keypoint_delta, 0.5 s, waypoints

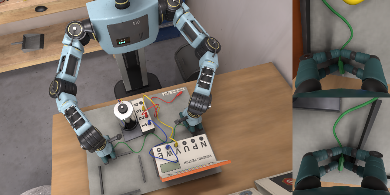R -228 838 180, 5 100 1, 41 -1 -91, 0, tips 19 -6 111, 19 8 111, -19 13 107, -19 -15 109. L 148 839 302, -4 100 -3, -45 0 89, 0, tips 19 5 110, 19 -8 110, -19 -14 108, -19 13 108. Base. Camera 848, -6 88 48, 100 7 0

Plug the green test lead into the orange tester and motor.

R500504499501499500501499500t500513487i500481481m500482487r500519485 L501504500499499501499499500t500487488i500519482m500518486r500482486 B500500500
